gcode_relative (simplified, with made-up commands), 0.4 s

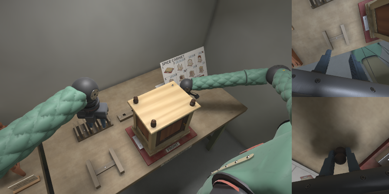R 672 -295 18, 0 0 -100, -78 62 0, 27. L 579 317 374, 0 0 -100, -54 -84 0, 44. Base. Camera 128 362 998, 57 -36 -74, -53 -85 1

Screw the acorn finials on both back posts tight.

T1 G91 G1 X0.3 Y0.0 Z85.8 A0.0 B-0.2 C24.8 S16.7
T2 G91 G1 X15.9 Y-41.7 Z20.3 A0.0 B0.1 C31.3 S44.1
